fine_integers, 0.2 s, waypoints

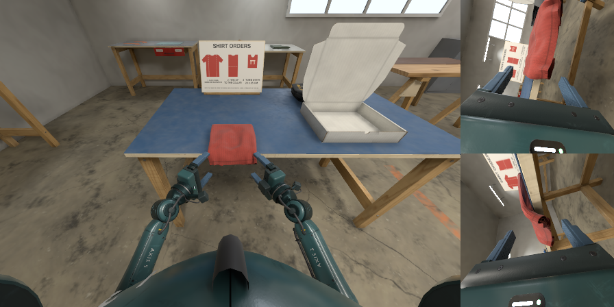R 513 -96 0, 88 47 -5, -6 0 -100, 95. L 511 87 2, 88 -47 -6, -8 -2 -100, 93. Base. Head 0 42. Camera 113 0 424, 74 0 -67, 0 -100 0
51278,-9624,-28,-14281,8905,-8056,9486,51141,8677,236,-10199,15979,-15604,9311,0,0,0,7,7332

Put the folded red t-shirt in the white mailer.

52032,-9403,-394,-14194,8783,-8166,9729,51789,8324,-143,-10032,15848,-15665,9687,-2,6,0,7,7342
